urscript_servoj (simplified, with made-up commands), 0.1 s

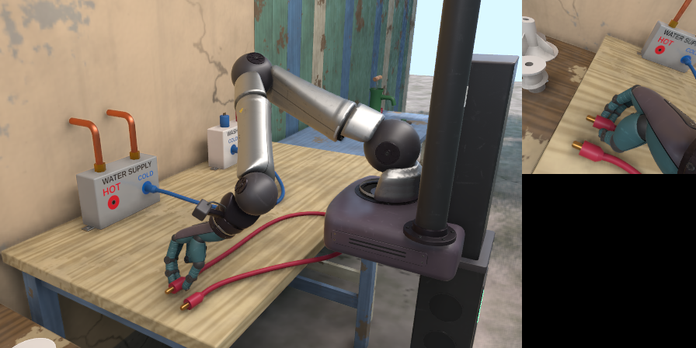R joints -6 68 69 123 -123 80 151, 347 364 33, 8 33 -94, 99 -13 4, 15, tips 15 32 124, 23 62 125, 6 62 125, -9 41 57, -21 40 52. Torso joints 680. Base. Camera -169 921 521, 49 -81 -34, -86 -52 0
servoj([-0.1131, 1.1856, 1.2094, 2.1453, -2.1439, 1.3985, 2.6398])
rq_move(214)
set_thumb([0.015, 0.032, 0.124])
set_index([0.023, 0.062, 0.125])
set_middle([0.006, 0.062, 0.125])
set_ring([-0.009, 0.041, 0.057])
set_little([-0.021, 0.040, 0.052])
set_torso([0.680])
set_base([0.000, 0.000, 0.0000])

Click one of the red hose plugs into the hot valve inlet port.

servoj([-0.0097, 1.1044, 1.3038, 2.1785, -2.0755, 1.3454, 2.5430])
rq_move(253)
set_thumb([0.017, 0.057, 0.114])
set_index([0.022, 0.049, 0.121])
set_middle([0.005, 0.050, 0.120])
set_ring([-0.010, 0.041, 0.057])
set_little([-0.021, 0.041, 0.051])
